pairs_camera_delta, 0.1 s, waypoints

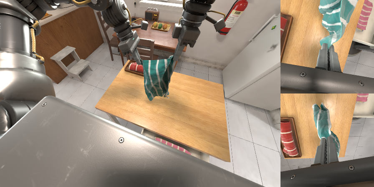R 154 -157 403, -7 58 81, -12 80 -58, 2. L -7 -165 479, 40 60 69, -29 80 -53, 2. Base. Camera 1520, 0 -54 -84

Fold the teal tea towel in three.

R: position x=-6 y=+8 z=-2 rotation rx=-0.9 ry=+2.8 rz=+3.3 grip=-2 | L: position x=-24 y=-14 z=-15 rotation rx=+1.3 ry=-5.9 rz=+6.0 grip=-2 | base forward=+0 left=+0 turn_left=+0.0
